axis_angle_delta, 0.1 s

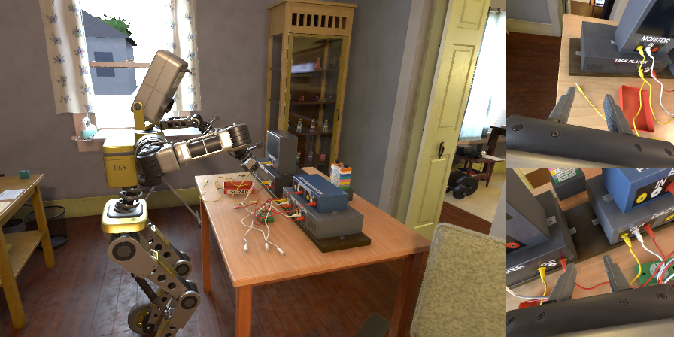R 538 -19 936, 67 -15 -73, -22 -98 0, 46. L 454 366 999, 74 -20 -64, -26 -96 0, 47. Base. Camera 27 -1261 1409, 33 89 -31, 94 -34 2

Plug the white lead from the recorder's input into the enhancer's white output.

right position: -1.3 -5.3 0.3; rotation: 0.00 0.00 -1.00 9.3
